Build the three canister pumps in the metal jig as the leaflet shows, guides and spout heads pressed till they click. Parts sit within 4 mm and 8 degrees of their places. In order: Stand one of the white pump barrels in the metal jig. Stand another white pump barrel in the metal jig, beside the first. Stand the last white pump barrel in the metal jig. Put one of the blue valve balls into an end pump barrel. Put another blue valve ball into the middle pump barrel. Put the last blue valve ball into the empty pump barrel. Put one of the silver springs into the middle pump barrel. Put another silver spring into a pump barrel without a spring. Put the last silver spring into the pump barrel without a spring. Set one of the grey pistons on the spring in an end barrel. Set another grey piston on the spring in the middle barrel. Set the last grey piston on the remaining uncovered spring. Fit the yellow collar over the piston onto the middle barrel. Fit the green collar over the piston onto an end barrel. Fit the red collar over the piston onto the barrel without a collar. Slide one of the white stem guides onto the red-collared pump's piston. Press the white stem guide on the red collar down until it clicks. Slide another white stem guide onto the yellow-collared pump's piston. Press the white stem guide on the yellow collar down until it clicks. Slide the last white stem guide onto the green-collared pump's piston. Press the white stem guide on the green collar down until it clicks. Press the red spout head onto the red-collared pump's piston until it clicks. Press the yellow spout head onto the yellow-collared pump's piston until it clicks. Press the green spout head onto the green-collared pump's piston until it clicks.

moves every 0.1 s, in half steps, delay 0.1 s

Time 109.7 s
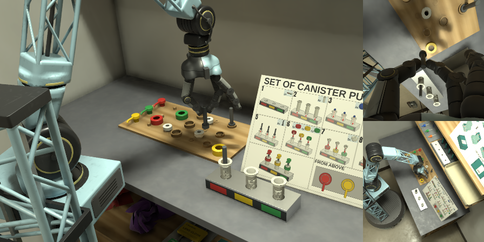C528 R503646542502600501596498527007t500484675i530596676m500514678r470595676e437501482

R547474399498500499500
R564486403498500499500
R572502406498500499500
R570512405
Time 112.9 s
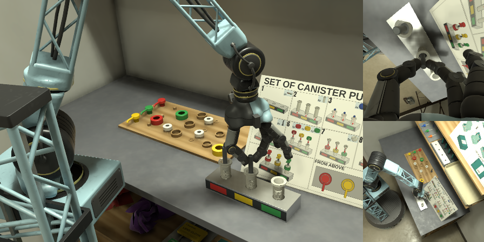C528 R531660492504600501596496527007t500484675i530595676m500514678r470594676e454505473

hold
hold
hold
R500498500t500510496m500483493
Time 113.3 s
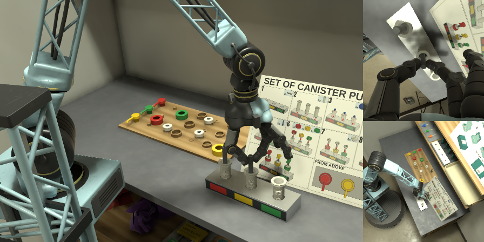C528 R531660492504600501596496527007t500484675i530595676m500514678r470594676e454505473

Rt500504498m500493497
Rt500499500m500500501
Rm500501500
Rt500499500
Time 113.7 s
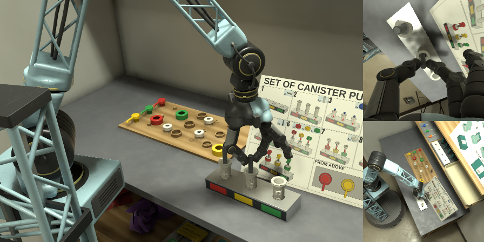C528 R531660492504600501596496527010t500482675i530595676m500516679r470594676e454505473

R500498500m500501499
Rt500498500m500502499
Rt500494500i500507497m500506500r500507497
Rt500498500i500515492m500501500r500515492
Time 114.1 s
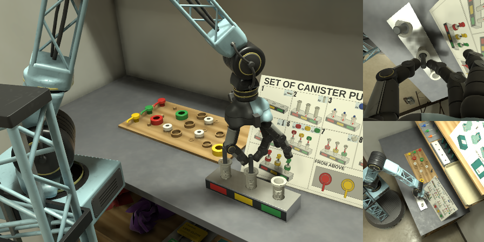C528 R531659492504600501596496527015t500480676i530596675m500518678r470596676e453505473

R500492500t500496500i500519489m500503500r500519489
R500478500t500496500i500518488m500504500r500518488
R499452502i500514490r500514490
R497430505i500510492r500511492
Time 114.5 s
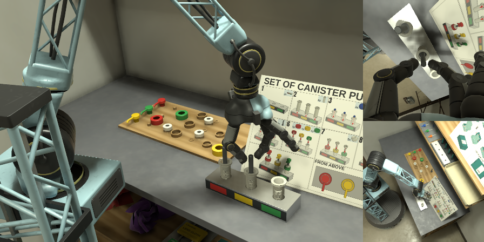C528 R531655492504600501596496527024t500475676i530618663m500522678r470617663e450504473

R477430528i500506495r500507494
R451446556t500499500r500504497
R433466580499500502500i500502498
R426474588r500504496
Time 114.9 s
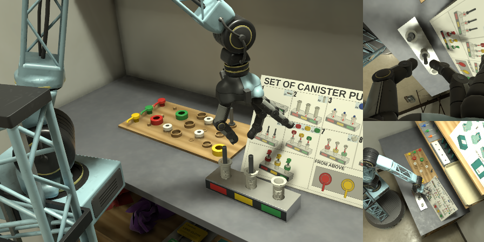C528 R523644501504600501596496527026t500474676i530624658m500524678r470622659e437500473

R428482591501500503500r500502498
R433488595r500502498
R440494602r500503497
R448500605
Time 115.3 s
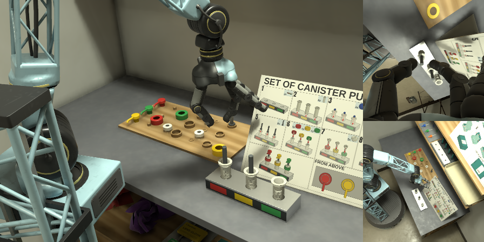C528 R509641520504600500596496527026t500474676i530624657m500524678r470622659e430499475

R457506608
R465512611501500503500
R481520612
R498528612e561524552
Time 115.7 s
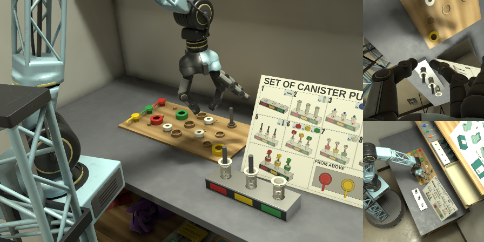C528 R502643542503600500596498526026t500474676i530624657m500524678r470622659e435501482

R518536607e574530558
R533540603502500501500
R544542601
R553544595502500501500
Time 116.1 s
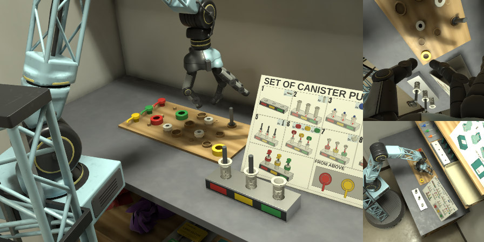C528 R507650563501600500596499526026t500474676i530624657m500524678r470622659e451508496

R560546590
R565546586502500501500
R564546581
R563542572500500500500
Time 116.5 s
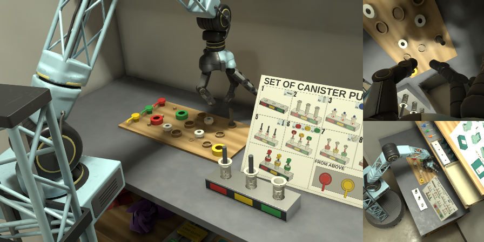C528 R519659581500600500596501526026t500474676i530624657m500524678r470622659e465519510

R550534555
R536522536
R519510515
R508502505
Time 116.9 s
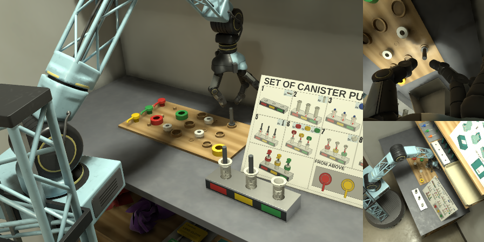C528 R527664589499600499596501526026t500474676i530625657m500524678r470622659e472527517

R502500501
hold
hold
hold
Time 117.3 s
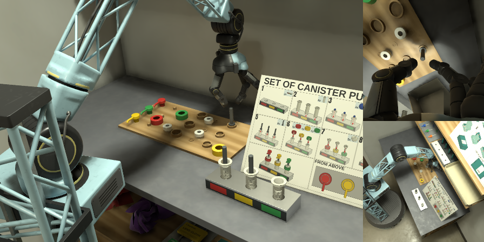C528 R528664590500600500596500526026t500474676i530625657m500524678r470622659e471527517

R498510499
R496520499
R496532499e514512504
R497538501t500501500m500499500r500502498
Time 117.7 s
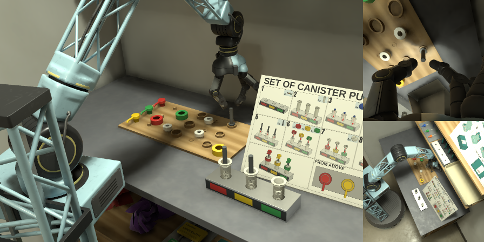C528 R527668590500600500596500526026t500474676i530625657m500524678r470622659e473528518

R500534500t500505500m500495500
R500526500
R500512500m500495500
Rt500505500m500495500
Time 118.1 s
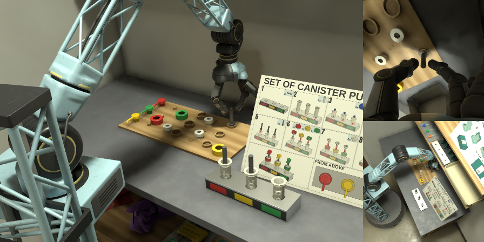C528 R527673590500600500596500526018t500478676i530625657m500519678r470621660e475531520

Rm500495500
Rt500504500m500495500
Rt500504500m500495500
Rt500502500m500497499
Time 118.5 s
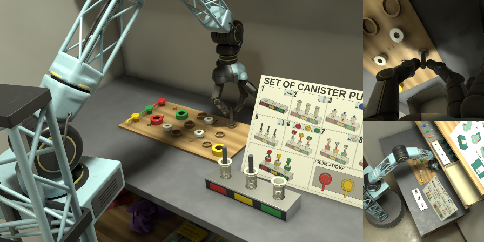C528 R527673590500600500596500526010t500482676i530625657m500515679r470621660e475530520

Rt500506497i500496504m500489495r500500499
Rt500511495i500493506m500482491r500496503
Rt500513494i500493506m500481491r500493505
R500492500i500492506m500481492r500494505
R500480500i500492506r500496503
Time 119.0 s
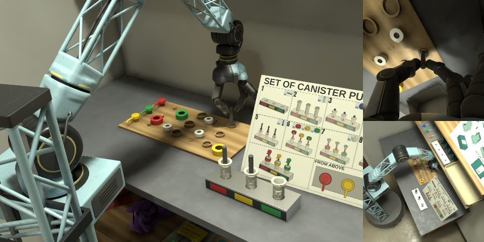C528 R527673590500600500596500526007t500483675i530617663m500514677r470611669e475530519

R494460491i500492506
R486442474i500492505r500498501
R474434449i500492505m500481491
R460442423i500492505
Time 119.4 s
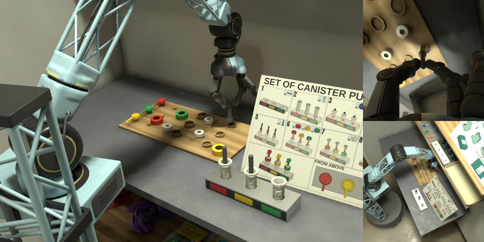C528 R524663585500600500596500526007t500483675i530607670m500514678r470608670e469523513

R450456409500500500500i500492505r500496502
R447466403i500492504r500495503
R446472400i500495502r500495503
R446476400i500497501r500495503
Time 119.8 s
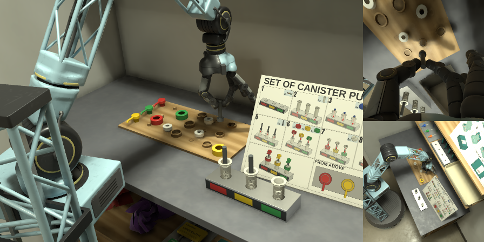C528 R514656566501600501596499526007t500483675i530598675m500514677r470604672e457511500

R447478398499500502500i500497501
R450478398
R457478395
R463478392499500502500
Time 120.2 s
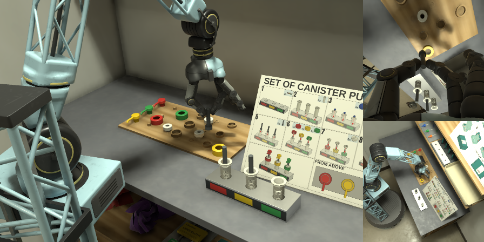C528 R504651545501600501596499527007t500483675i530595676m500514677r470601674e443503487

R473480389
R484480386
R495482387
R510484387
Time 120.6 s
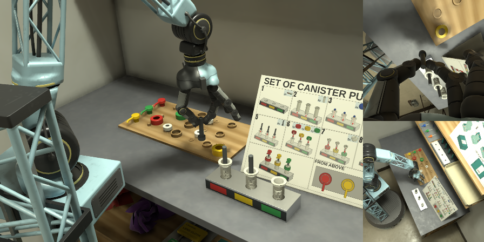C528 R500648523501600501596499527007t500483675i530595676m500514677r470601674e430499476

R528488389
R543490392
R557492399498500499500
R567496405
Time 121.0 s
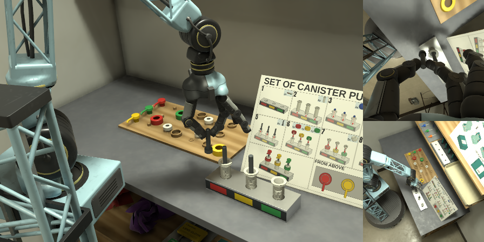C528 R507645501501600501596499527007t500483675i530595676m500514677r470601674e428498471

R578500415
R587504423
R596506434e570516491
R602512443499500497500
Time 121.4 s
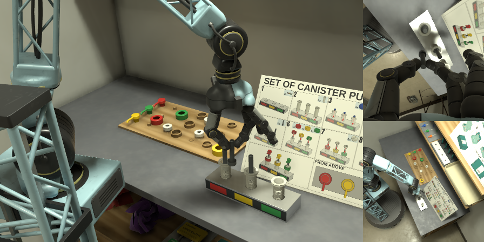C528 R523646485501600501596499527007t500483675i530595676m500514677r470601674e439500469

R603516456
R601516471499500494500
R582514485
R558510492
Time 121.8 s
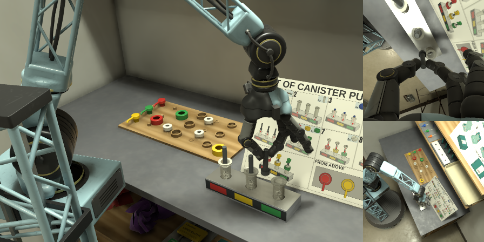C528 R543649478503600501596497527007t500483675i530595676m500514677r470601674e454505469

R531506496
R512502500
hold
hold
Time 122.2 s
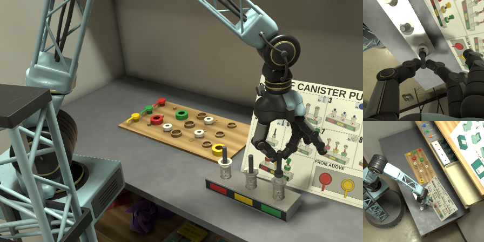C528 R547649478503600501596496527007t500483675i530595676m500514677r470601674e458506469

R500500500501500498500
hold
hold
R499506502498500499500
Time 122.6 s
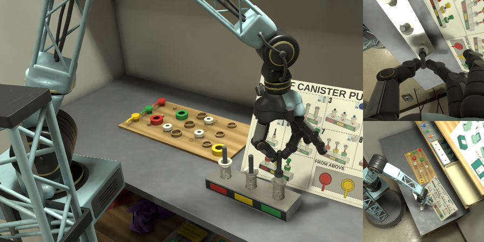C528 R547649478504600501596496527007t500483675i530595676m500514677r470601674e457506469

R499512502499500497500
R499518502499500497500
R498518499
R500520500
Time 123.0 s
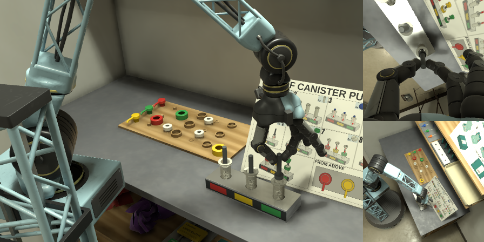C528 R547653478505600501596495527007t500483675i530595676m500514677r470601674e458507469

R500520500
R498524499
R497528501
R500524500
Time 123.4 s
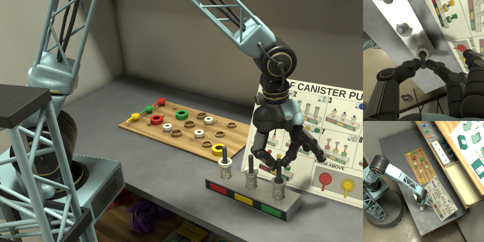C528 R547657478505600501596495527007t500483675i530595676m500514677r470601674e462508470

R500516500
R500508500
hold
hold
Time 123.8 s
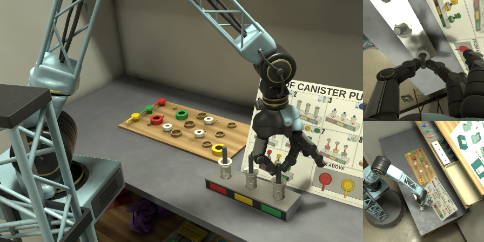C528 R547660478505600501596495527007t500483675i530595676m500514677r470601674e463509470

hold
Rt500509497m500485494
R500498500t500503499m500495498
Rt500499500m500501500
hold
Rt500499500
Rt500499500m500500499
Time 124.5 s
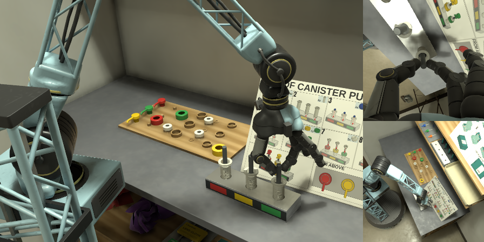C528 R547659478505600501596494527011t500482675i530595676m500516678r470601674e463509470

Rt500497500m500502500
R500496500t500498500m500501500
R500486500t500495500i500504498m500505500r500503498
R500470500t500492500i500515492m500509500r500513492
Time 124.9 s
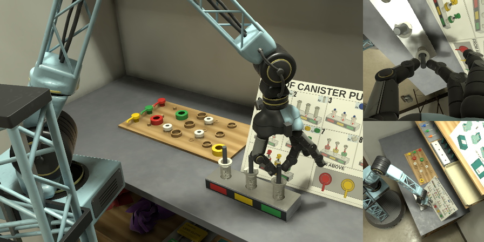C528 R547659478505600501596495527014t500479675i530595676m500517678r470601674e462509470

R500446500t500489500i500520488m500512500r500514491
R494430506t500488500i500519488m500512500r500514491
R469444525t500487500i500515489m500512500r500510492
R439472549t500487500i500510493m500512500r500509493
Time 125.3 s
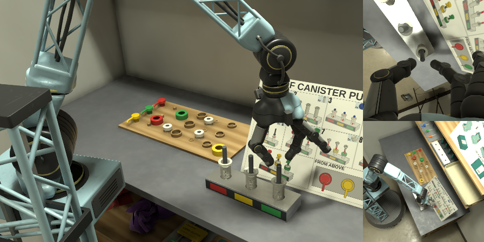C528 R546648479506600501596494527038t500468676i530616664m500530678r470616664e453505470

R419494564t500490500i500506495m500510500r500505496
R415502571t500494500i500503497r500508493
R414508573r500505496
R416510576r500503497
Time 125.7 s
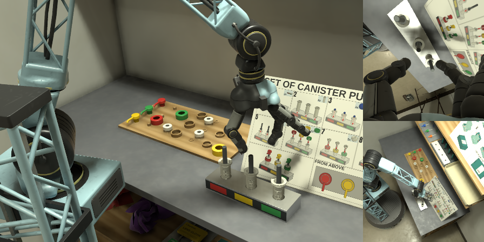C528 R531647492506600501596494527059t500458676i530623658m500540678r470623659e442501472

R420512579501500503500i500501499
R423514581r500502498
R428518584501500503500
R430520585501500503500
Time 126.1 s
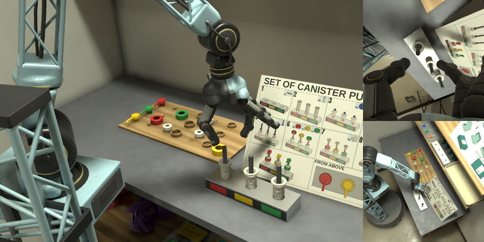C528 R515650507505600500596495526061t500457676i530624657m500541678r470622659e436500475

R431522586501500506500
R435522589
R438526591501500506500e518506527
R447532592
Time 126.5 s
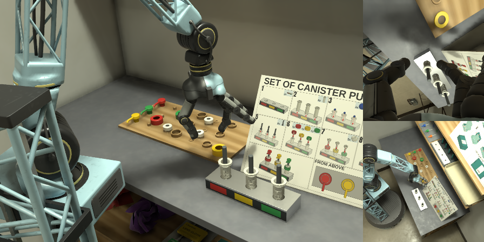C528 R501654525503600500596497526061t500457676i530624657m500541678r470623659e436501480

R470546590499500504500
R494558585
R529568569501500503500
R557572547
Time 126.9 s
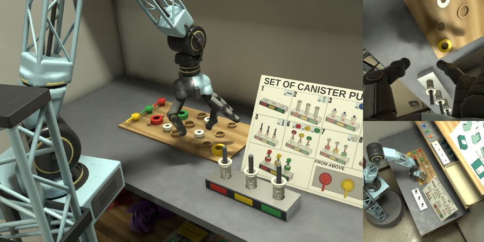C528 R496664543501600499596500526061t500457676i530624657m500541678r470623659e449506493

R574566525
R573556512
R557536501
R537522495
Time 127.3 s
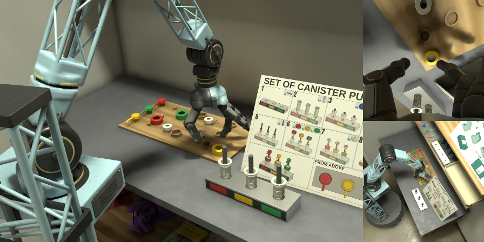C528 R509676548499600499596501526061t500457676i530624657m500541678r470623659e463515501

R518508498
R506502499
hold
hold
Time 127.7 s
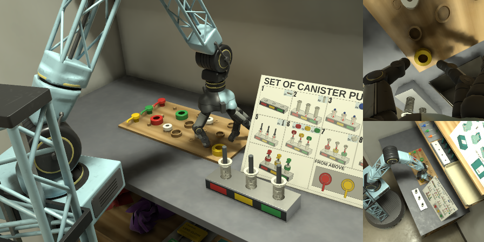C528 R513678548500600500597500526061t500457676i530624657m500541678r470623659e465516501

hold
R498508499
R498516499
R497526501
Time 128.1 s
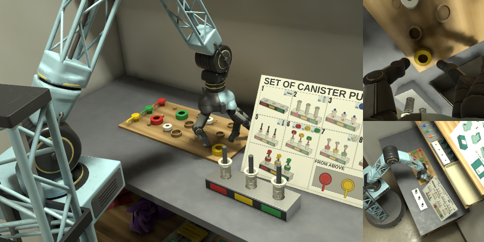C528 R513679548500600500597500526061t500457676i530624657m500541678r470623659e466516502

R497530501t500501500m500499500r500502498
R497528501t500505500m500495500
R500520500
R500510500t500505500m500495500
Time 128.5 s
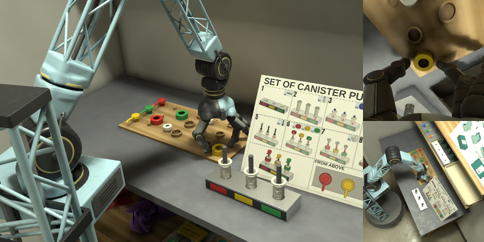C528 R512685548500600500596500526055t500460676i530624657m500538678r470622659e468519504

Rt500505500m500495500
Rt500505500m500495500
Rt500505500m500495500
Rt500505500m500496500
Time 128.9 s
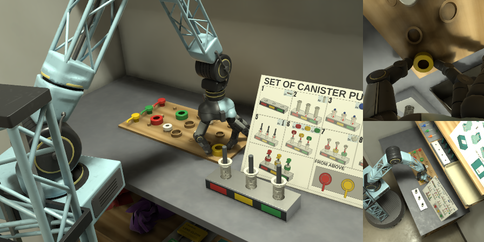C528 R512685548500600500597500526044t500465676i530624657m500533678r470622660e469519505

Rt500502500
Rt500505499i500497503m500490498r500499500
Rt500510497i500494505m500483495r500496503
Rt500511497i500492506m500482495r500493506
R500494500t500513497i500492506m500482495r500494505
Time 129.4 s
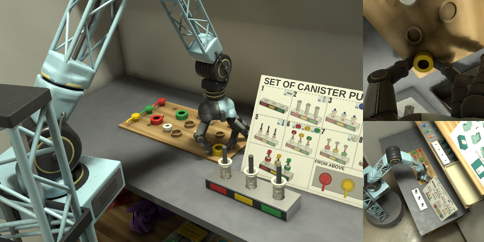C528 R512685548500600500597500526042t500466676i530619661m500531678r470615666e469519505

R500482500i500492506r500495503
R490464493i500492505m500482495r500496503
R470444483t500512497i500492505r500498501
R451428473i500492505r500501499
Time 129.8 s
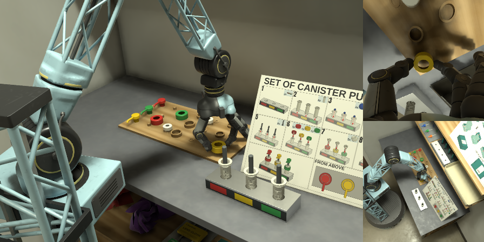C528 R510679546500600500597500526041t500466676i530609668m500531678r470608671e463515501

R438420467i500493504
R442418457i500493504r500497502
R453418445i500494504r500495503
R477422430501500503500i500495503
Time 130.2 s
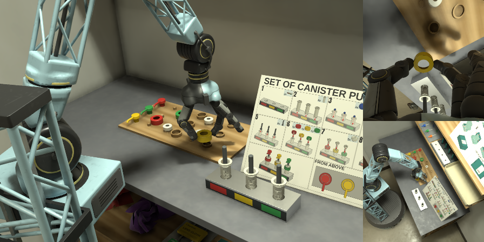C528 R499663538501600500596499526041t500466676i530601673m500531678r470606671e445504488

R503434418i500494503
R530448410i500495503r500498501
R549460408
R562470409
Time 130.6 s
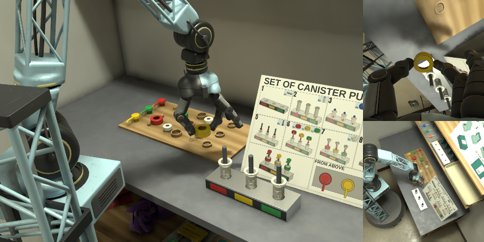C528 R503651521500600501596499526041t500466676i530596676m500531678r470602673e435500477

R570478412r500498501
R574486412
R575492415
R577496424r500498501e540510486
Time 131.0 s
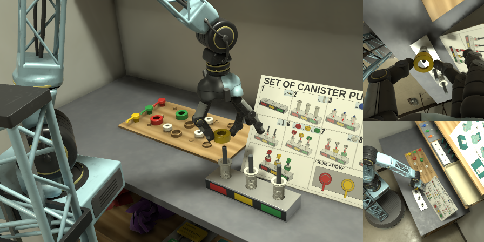C528 R517648503500600501596500526041t500466676i530595677m500531678r470601674e439500474

R576502432e545512486
R563506448499500497500e540510490
R543506464e529508495
R524504482
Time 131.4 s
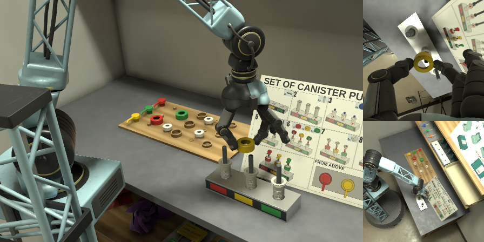C528 R530648492500600501596499526041t500466676i530595677m500531678r470600675e447502472

hold
R503502499498500499500
hold
hold
